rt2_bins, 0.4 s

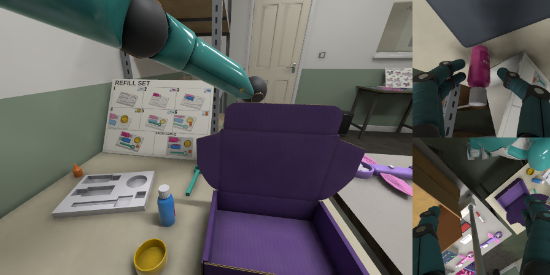R 230 -190 470, 2 19 -98, -1 98 19, 126, tips 0 -75 146, 12 74 147, -12 74 147. L 609 418 52, 11 46 -88, -97 23 0, 50, tips 0 34 145, 12 -33 147, -12 -33 147. Base. Head 46 24. Camera 173 66 323, 64 66 -40, 72 -70 0

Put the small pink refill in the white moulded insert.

0 128 128 128 128 128 128 0 128 128 128 128 128 128 128 128 128 128 128 127 128 128 128 175 128 125 128 128 132 128 128 132 128 128 128 128 128 128
